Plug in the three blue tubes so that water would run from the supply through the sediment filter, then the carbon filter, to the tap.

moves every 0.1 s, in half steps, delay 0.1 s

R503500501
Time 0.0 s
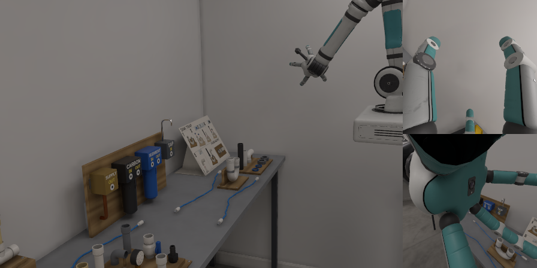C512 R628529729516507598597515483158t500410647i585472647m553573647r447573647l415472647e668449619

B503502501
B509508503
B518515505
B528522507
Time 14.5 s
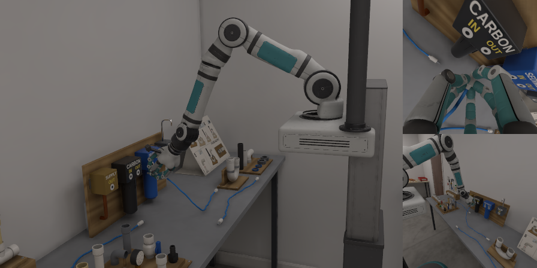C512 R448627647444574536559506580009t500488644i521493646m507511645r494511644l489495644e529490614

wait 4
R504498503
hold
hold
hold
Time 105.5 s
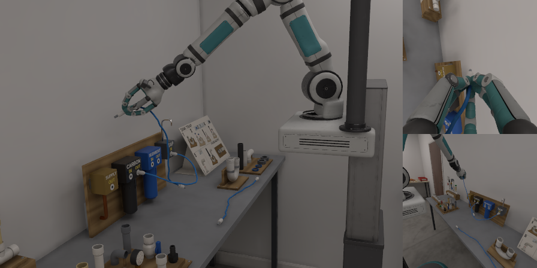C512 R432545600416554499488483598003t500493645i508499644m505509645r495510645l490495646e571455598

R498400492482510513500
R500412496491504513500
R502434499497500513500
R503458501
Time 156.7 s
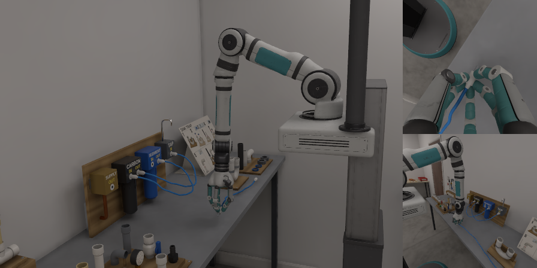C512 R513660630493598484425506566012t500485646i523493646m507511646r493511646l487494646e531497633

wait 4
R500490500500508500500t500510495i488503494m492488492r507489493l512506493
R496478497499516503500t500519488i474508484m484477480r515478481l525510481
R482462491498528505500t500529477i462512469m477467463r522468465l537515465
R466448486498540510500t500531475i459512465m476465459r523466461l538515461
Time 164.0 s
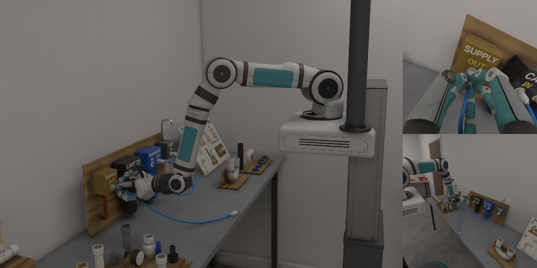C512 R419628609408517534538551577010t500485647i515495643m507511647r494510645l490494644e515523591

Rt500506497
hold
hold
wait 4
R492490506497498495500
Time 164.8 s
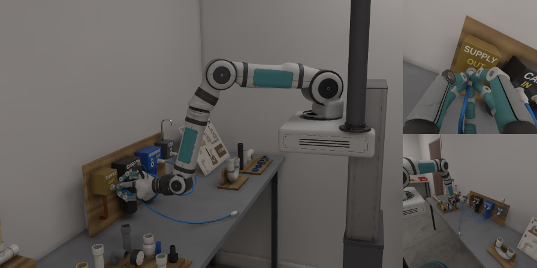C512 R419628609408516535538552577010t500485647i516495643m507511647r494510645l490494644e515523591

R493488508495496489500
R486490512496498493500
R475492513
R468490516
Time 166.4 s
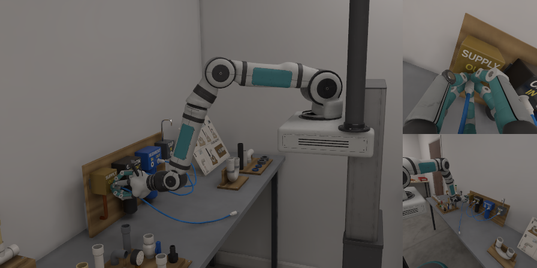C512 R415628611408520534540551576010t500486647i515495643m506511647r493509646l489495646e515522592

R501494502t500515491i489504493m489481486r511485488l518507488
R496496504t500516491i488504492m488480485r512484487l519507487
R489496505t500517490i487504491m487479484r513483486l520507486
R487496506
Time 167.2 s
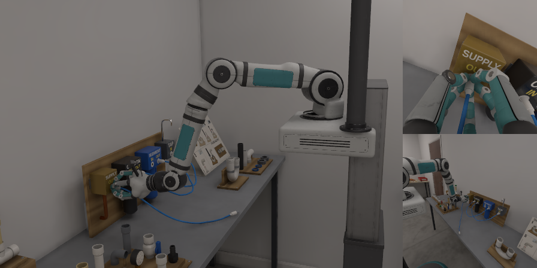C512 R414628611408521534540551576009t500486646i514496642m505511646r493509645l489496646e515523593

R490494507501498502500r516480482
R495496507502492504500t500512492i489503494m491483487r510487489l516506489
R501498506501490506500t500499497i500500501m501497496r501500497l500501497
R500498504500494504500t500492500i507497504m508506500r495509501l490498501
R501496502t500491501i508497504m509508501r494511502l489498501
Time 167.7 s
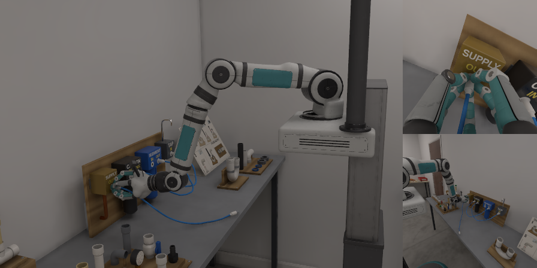C512 R414628612406518530535551579012t500484645i515495643m506512645r492509645l487495645e514523595

R508496498500498500500t500492502i508498504m509508502r493511503l489497502
R513494496t500497501i508498504m506507502r497504501l495499501
R520494495i506498503m502503501l499500501
R522494491i501500500m499500500l501500500
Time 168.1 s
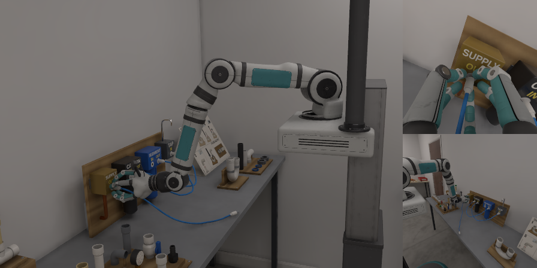C512 R415627611406518529534551579033t500476647i523493648m515520647r486520647l477493647e514522594

R521496492i498500499
R518498496i498501499
Rm499499500
hold
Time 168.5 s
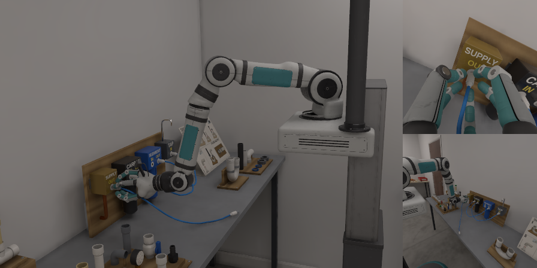C512 R419627609406518529534551579032t500476647i523493647m514519647r486519647l478493647e515521593

R503498501
hold
Rt500503500i497501500m499498500r501498500l502501500
Rt500506500i494502500m497496500r503496500l505502500
Rt500506500m497496500r503496500
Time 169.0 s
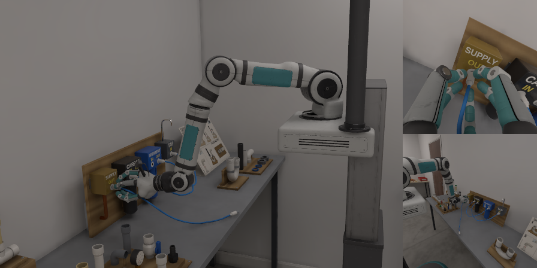C512 R419627609406518529534551579027t500479647i520494647m513517647r487518647l479493647e515521593

Rt500506500i494502500m497495500r503495500l505502500
Rt500506500i493502500m497495500r503495500l505502500
Rt500506500i493502500m496495500r503495500l505501500
R503496501t500506499i493502499m496495499r504495499l506501499
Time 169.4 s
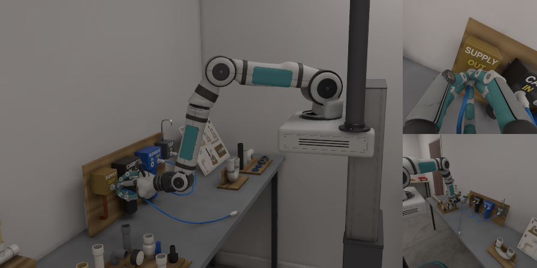C512 R419627609406518529534551579014t500486648i513496648m509512647r490513647l485496647e515521593

Rt500501499i497501498m499499499r501499499l506502499
Rt500513493i483505490m490487491r510487491l515505492
Rt500530479i462512466m477468468r523468468l536511469
Rt500540464i452515442m470459444r530460445l546514445
Rt500535470i456514451m473463453r526466456l541513455
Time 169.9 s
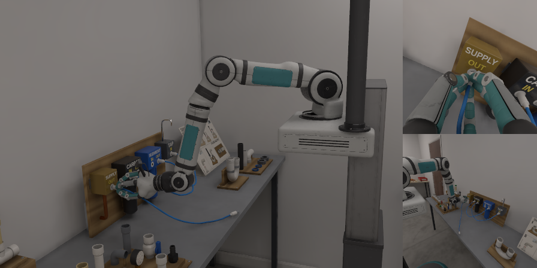C512 R419627609406518529534551579006t500490646i509497646m507510646r493508645l491497646e515520593

R497498504i457513452m474465454r527465454l541513453
R488502504t500531471i457512451m475464453r527465453l541516452
R481502507i456512450m475464452r527465452l541516451
R472500512t500532470i456512449m475463451r527464451l542516450
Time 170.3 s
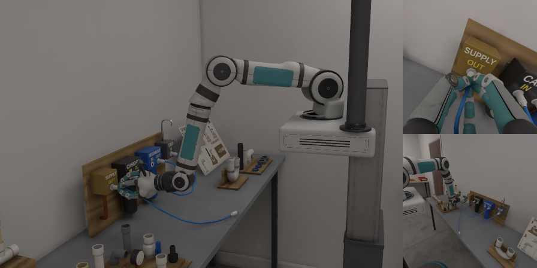C512 R420627609406517529534551579002t500493644i509500645m504508645r493508645l491495646e515521593

R463500516t500533469i456512448m475463449r528464449l542516448
R461502515t500533468i455512446m475463448r528463448l542517447
R459502516t500534467i455512445m474462447r528463446l543517445
R459502516i454512444m474462446
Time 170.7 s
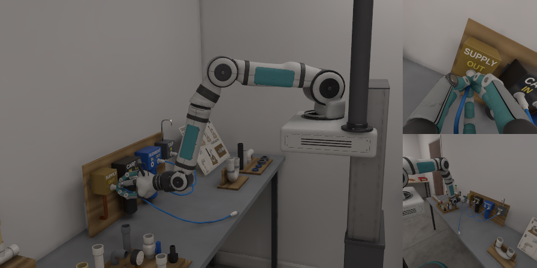C512 R419627610406518529534551579002t500493644i509500645m504508645r493508645l491495646e515522594

Rt500535466i454513443m474462445r529463444l543517443
Rt500535465i454513441m474461443r529462443l544517442
Rt500535464i454513440m474461442r529462441l544517440
Rt500536463i453513438m473461440r529462440l544518439
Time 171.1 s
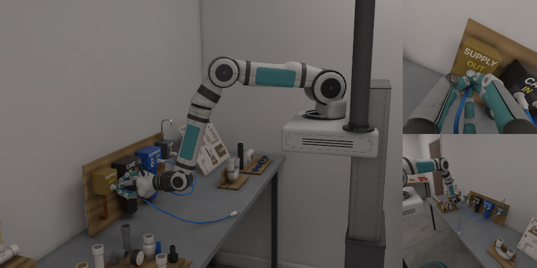C512 R419627610406518529534551579002t500493644i509499645m504508645r493508645l491495646e515522594

R462500517t500534466i454513443m474462445r529463444l543517443
R472500512t500531472i457512453m476464454r527465454l540516453
R486498507500500500500t500527478i461510463m479468464r524469464l536514463
R499498503t500522483i467508471m482473472r521474472l531513471
R508498498t500517488i472507479m485477480r517478479l525511479
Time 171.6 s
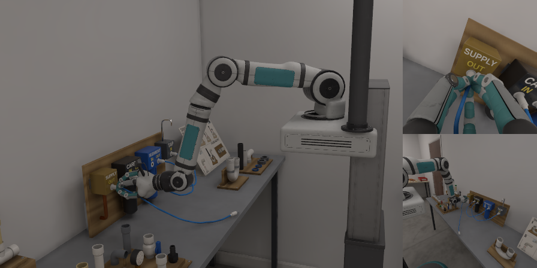C512 R419627610406518530535550579002t500493644i509500645m504509645r493508645l491495646e515521593

R509496500500500500500t500515490i475506482m487479483r516480483l523510482
R509498500t500514491i477505484m489481485r514482484l521509484
Rt500513491i478505485m490482486r514483485l519510485
Rt500511493i481504488m492485489r512486488l516509488
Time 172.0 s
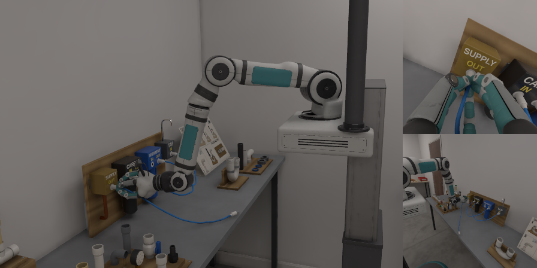C512 R419627610406517530535550579003t500493645i509499646m504509645r492508646l490494646e515520593

R504496500500500500500i480504487m491484488r513485487l518509487 B500500500
Rt500512492
hold
hold
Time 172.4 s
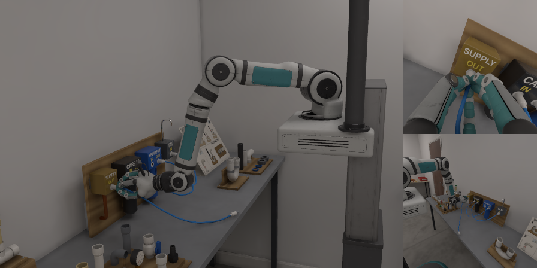C512 R419627610406517530535550579003t500492645i509499646m503509645r492508646l490494646e515520593

R503498501
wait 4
Rt500508495i485503490m494487491r510489490l513508490
Rt500496499i499498497m502499497r502500496l500503496
Rt500484501i513494500m510510501r494510500l488499500
Rt500482501i516493501m512512502r492513501l485498501
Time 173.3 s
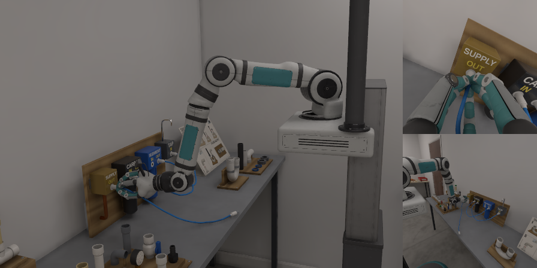C512 R419627610406517530535550579006t500490645i510498645m504510644r492510645l489494645e515521593

Rt500486502i513495502r492513502l486497502
Rr496506501l493498501
hold
hold
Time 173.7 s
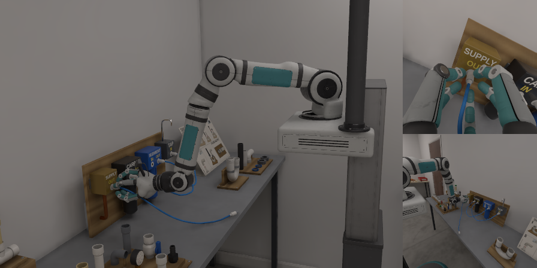C512 R419627610406517530535550579037t500473647i524492646m515520647r485522646l475492646e515521593

R514494497499498498500
R529492490500498496500t500501500
R544482485499498489500
R555468484497496486500
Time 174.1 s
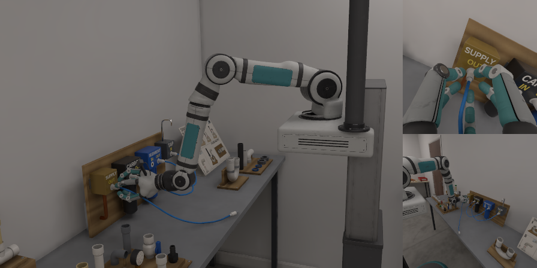C512 R423626608406520529535549580037t500474647i525492647m515521647r485522646l475492646e516515592

R553454489496500484500
R547448495496506484500
R553458503495520480500
R565478514492538475500
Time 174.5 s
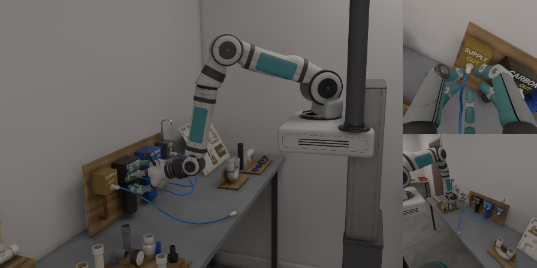C512 R434617606411533531543547577036t500474647i525492647m515521647r485521646l475492646e523497589

R580494521487550470500
R593506525482554469500
R599514529478554469500
R599520533472556471500
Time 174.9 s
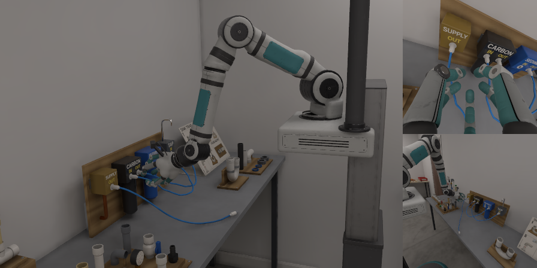C512 R453617611436555554577540550037t500474647i525492647m516521647r485521646l475492646e530486584

R597526534470556475500
R595528533467554479500
R593528534464554482500
R590528533464556487500
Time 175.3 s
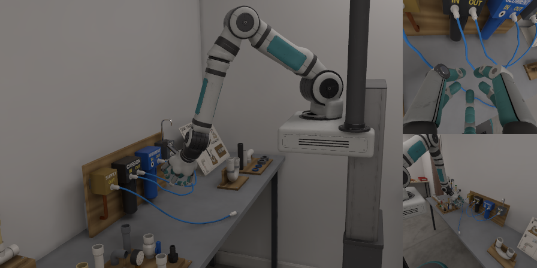C512 R475623618471577557595532506037t500474647i525492647m516521647r485521646l475492646e534481589

R585530531463558489500
R582532530465558493500
R580534531466558495500
R575536530468558498500
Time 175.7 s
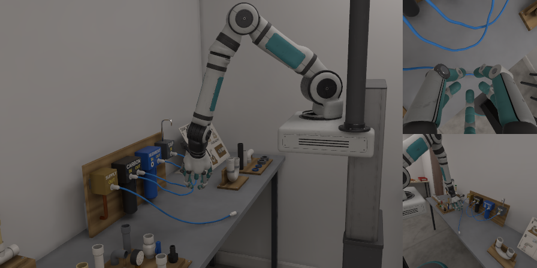C512 R494631624498591541588521458037t500474647i525492647m516521647r485521646l475492646e535479600

R569536526471556501500
R561534523476552501500
R545528518482540500500
R530520512487528502500
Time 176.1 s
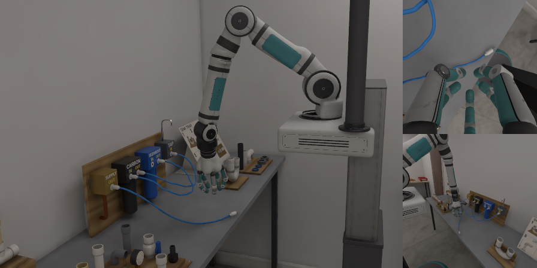C512 R508639629510598519563509423037t500474647i525492647m516521647r485521646l475492646e534482612

R516510505494516501500
R508502503
hold
hold
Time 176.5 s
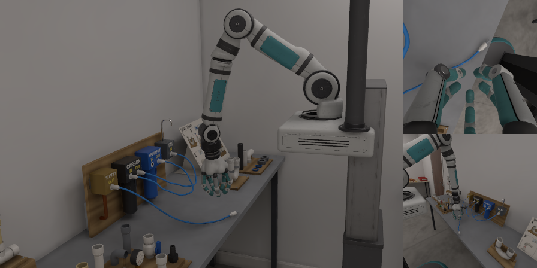C512 R511641630511598514555506417036t500474647i525492647m516521647r485521646l475492646e534483614

R508508507500502500500
R516522514
R526540525500506500500
R536558536499510503500
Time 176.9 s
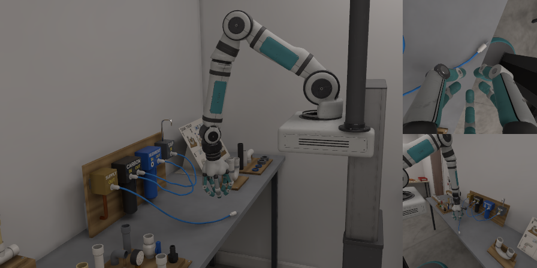C512 R513645632512598514554505416036t500474647i525492647m516521647r485521646l475492646e532486617

R545570545499512503500
R547574548500512500500
R540572540500512500500
R533562530501512502500
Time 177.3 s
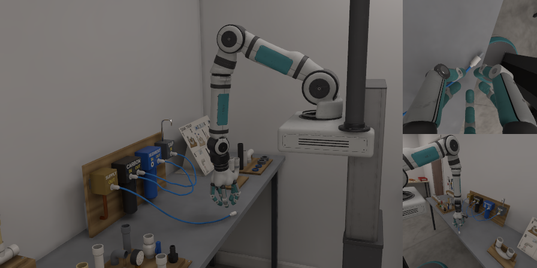C512 R522661642513598512546505411036t500474647i525492647m516521647r485521646l475492646e528500630

R519544520501510502500
R509528509
R504516503
R503508501
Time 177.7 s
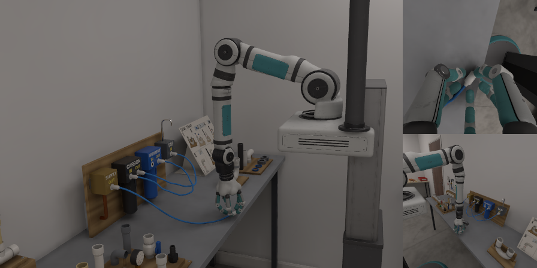C512 R526670645513599511541505409037t500474647i525492647m516521647r485521646l475492646e527508634

R503504501
R502504499
R502504499
R500506500
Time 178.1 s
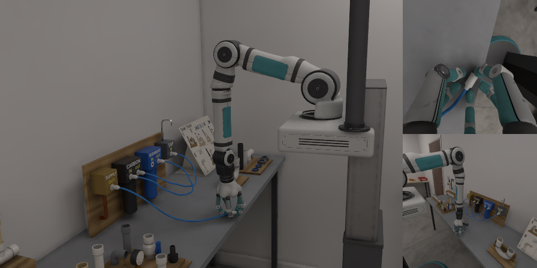C512 R526671645513598512541506409036t500474647i526491647m516521647r485521646l475492646e526508634

hold
hold
Rt500503500i501500501m498498500l501501501
Rt500506500m497496500r502497501l504502501
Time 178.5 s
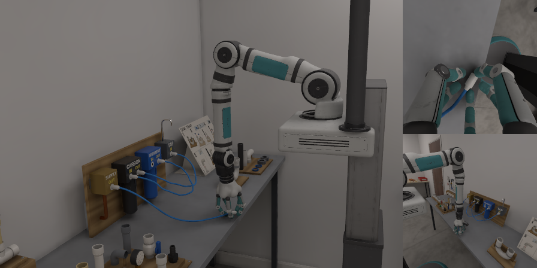C512 R526672645513598512541506409036t500475647i526492646m515521647r485521646l475492646e526509634

Rr502497500l504502500
Rt500506500m497495500r503496500l505502500
Rt500506500m496495500r503496500l505502500
Rt500506500m496495500r503496500l505502500
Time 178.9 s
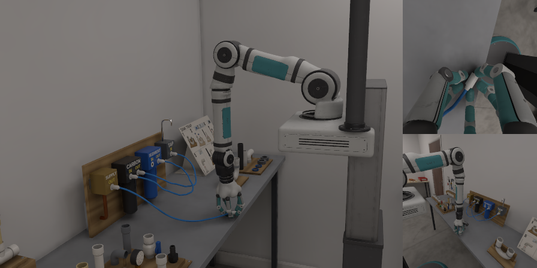C512 R526672645513598512541506409025t500481647i526492646m512516647r487518647l480494647e526509634

Rt500506500m496495500r503496500l506502500
Rt500506500m496495500r503495500l506502500
Rt500501499m499499499r503495500l506502500
Rt500504498i497501500m497495497r502497498l504501498
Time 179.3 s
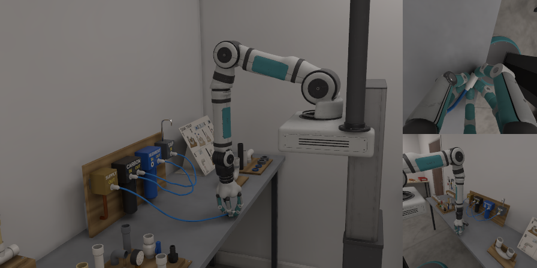C512 R526672645513598512541506409016t500486648i527492646m509513649r490514648l485495648e526509634

Rt500508495i492502497m493490493r505493495l508502494
Rt500512494i487504495m490486491r507490492l513504491
Rt500512493i486504494m490486490r508488491l515505491
Rr508488492
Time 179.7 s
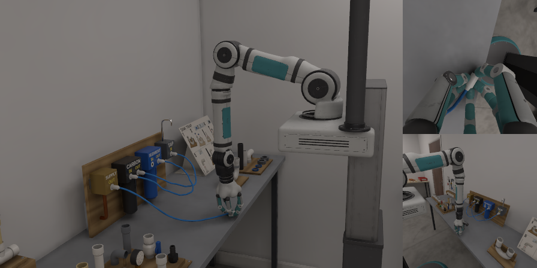C512 R526672645513598512541506409014t500487647i527492646m508512647r491513646l486496646e526509634

R503502501
R503494501
R504480498
R502458499t500510495i490503496m492488492r506491494l512504493
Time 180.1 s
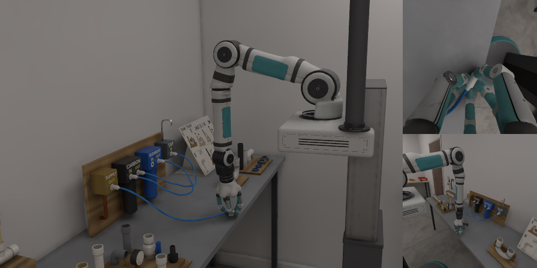C512 R526671645513598512541506409013t500487647i522493644m509512647r491513646l487496646e526508634

R503446501t500509495i494502498m492489493r505492495l510503494
R504454500t500509496m493489494l509503495
R504468500
R503484501i495502498m492489493
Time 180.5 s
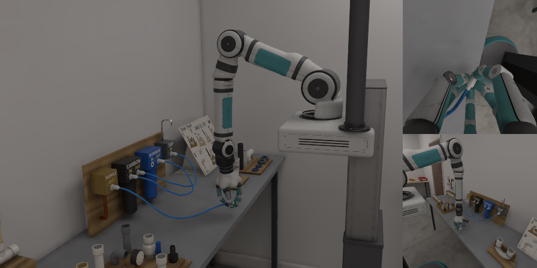C512 R526660645513599512541506409013t500487647i522493645m509513648r492513646l487496646e530498632

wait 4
R502500499
hold
hold
hold
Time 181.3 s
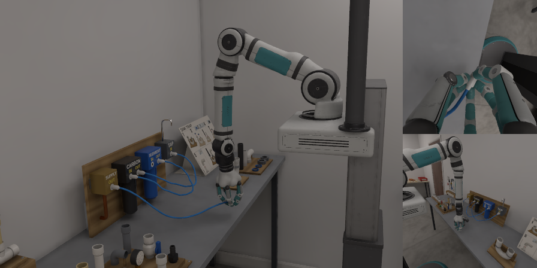C512 R526660645513598512541505409013t500487647i522493645m509513648r492513646l487496646e531497632

R503490501500492500500t500517490i484505492m486480485r511483488l520507487
R499478503503482501500t500527480i470510479m478469469r519472474l533511472
R487464506505466502500t500534472i462512468m473463456r523466462l540513460
R476452510506452504500
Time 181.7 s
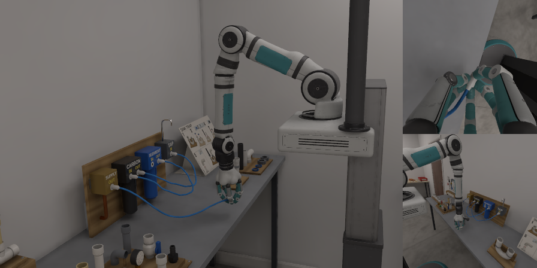C512 R524656646510598515554507416011t500489647i522493645m509512647r493512645l489497645e532493630

R462448517509444504500t500535471i459513465m472462453r523466460l540513458
R450448525512438505500t500538465i456514457m471460445r525463453l543514450
R438450529514436506500t500540460i453515450m470458437r526461446l545514443
R431454532517438507500t500541457i452516446m469457433r527461442l546514439
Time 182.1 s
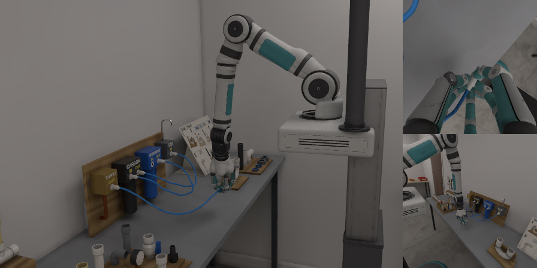C512 R513644651497597526585516450010t500489646i522493645m509512647r494511644l489497644e536485626

R426456535520438508500t500541458l545514440
R422458537520438508500l545514441
R419462538521438507500
R413464541523440506500r525461444
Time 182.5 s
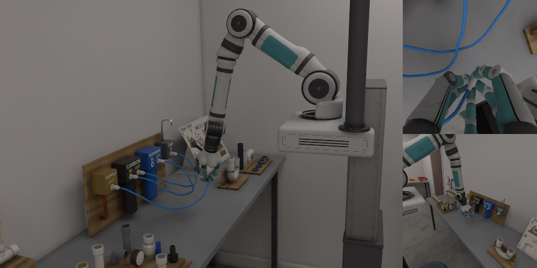C512 R494635659478591534597525498009t500489646i523492646m510511647r495511643l491497644e539482625

R411468542523440506500
R410472543525440505500
R410476543527440504500
R411480542528442506500
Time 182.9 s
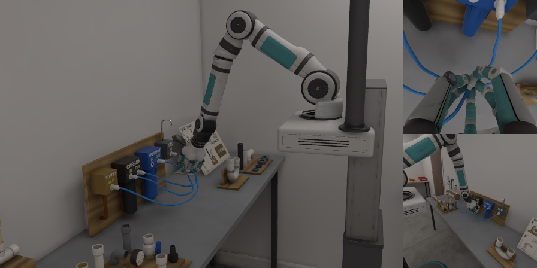C512 R473629669458583536586523546009t500489646i523492646m510511647r495511643l491497644e538484628

R419486538527446504500
R432492534524452504500
R453498523517464503500
R473502513512478501500
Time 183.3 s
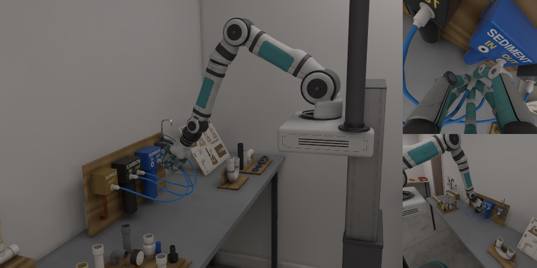C512 R457627676444576533563514576009t500489646i523492646m510511647r495511643l491497644e536490632

R489500505t500540461i453516448m468459437r524462448l543514445
R501498502501498502500t500536468i456515458m470461448r523465458l540513455
Rt500532474i460513466m472464457r520468466l536512464
hold
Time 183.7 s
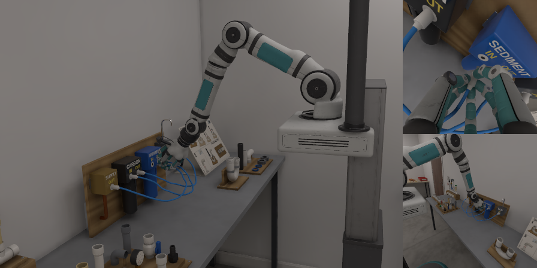C512 R455628677442575532560512579009t500489646i523492646m510511647r495511643l491497644e535491633

R500498500t500531476i463513469m473465461r519470469l535511467
R492498502499500498500t500526481i468511477m477470470r515475477l529509475
R485496505499502498500t500522486i474509483m480474477r512479483l524508482
R481494507499504498500t500519488i478508486m482477481r510482487l521507485
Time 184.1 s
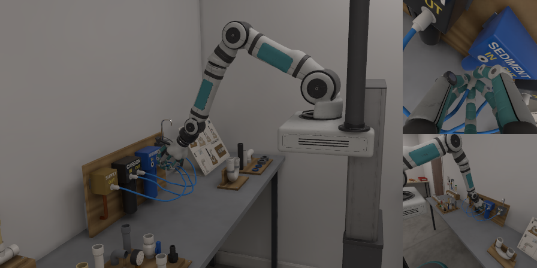C512 R453627677443576532560512579010t500488647i523492646m510511647r495511644l490497644e535492633

R482494504t500517489i480507488m483480483r509484488l518506487
R487496504499502498500t500516490i482506490m485481485r508485490l517506489
R493498504t500515491i484506491m486482486r507486491l516505490
R496500504t500514492i485505492m486483487r507487492l515505491
